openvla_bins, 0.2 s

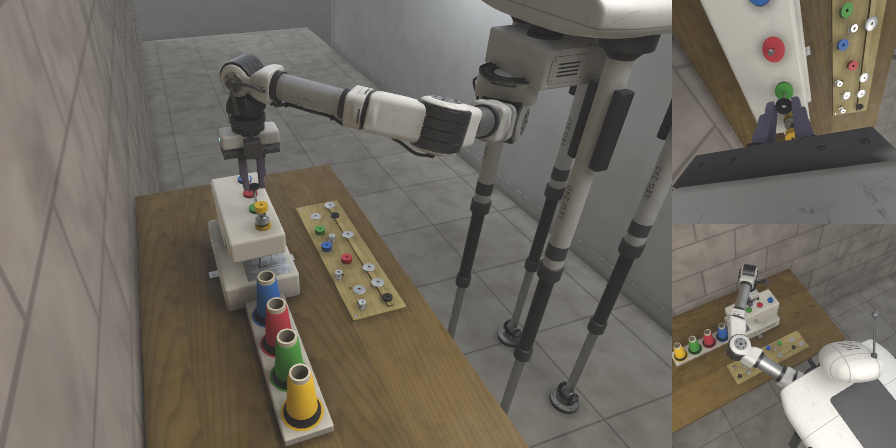R -171 -86 1021, -1 81 58, 94 -18 27, 21. Base. Camera 775, 0 -81 -58

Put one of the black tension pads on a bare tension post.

128 131 129 128 128 128 1 128 128 128
